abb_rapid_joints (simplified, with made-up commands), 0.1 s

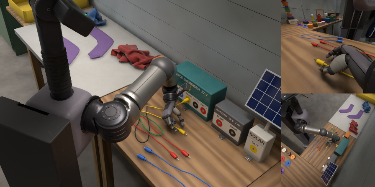R joints 102 10 14 65 144 97 53, 415 -270 25, -24 -70 -67, -94 33 0, 21, tips 13 15 104, 13 62 105, 6 37 62, -9 34 56. Torso joints 761. Base. Camera -512 -517 974, 71 32 -63, 42 -91 0
MoveAbsJ [101.7,10.4,13.9,64.9,144.0,96.5,53.0], v10, fine, tool0;
g_MoveTo 21.1;
Set_thumb [12.9,15.5,104.3];
Set_index [12.5,61.6,105.2];
Set_middle [5.5,36.8,62.0];
Set_ring [-8.5,33.8,56.0];
Set_torso [761.2];
Set_base [0.0,0.0,0.0];

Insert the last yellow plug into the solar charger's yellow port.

MoveAbsJ [99.7,11.3,13.3,64.1,143.2,94.8,52.5], v150, fine, tool0;
g_MoveTo 15.4;
Set_thumb [12.9,19.5,104.3];
Set_index [12.5,57.2,105.2];
Set_middle [5.5,36.9,61.6];
Set_ring [-8.6,33.6,56.2];
Set_base [-0.1,0.0,0.0];
